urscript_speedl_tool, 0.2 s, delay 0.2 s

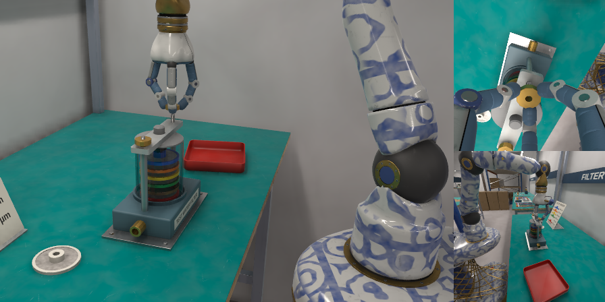R -101 254 900, 0 100 0, 90 0 -44, 23, tips 0 -20 145, 17 9 146, -16 10 145. Base. Camera 475, 2 36 93, 100 -5 0

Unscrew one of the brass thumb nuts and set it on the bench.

speedl(in_tool([0.000, -0.001, -0.009, 0.00, 0.00, 0.00]), a=5)
rq_move(240)
set_thumb([0.000, 0.000, 0.000])
set_index([0.000, 0.000, 0.000])
set_middle([0.000, 0.000, 0.000])
set_base([0.000, 0.000, 0.00])
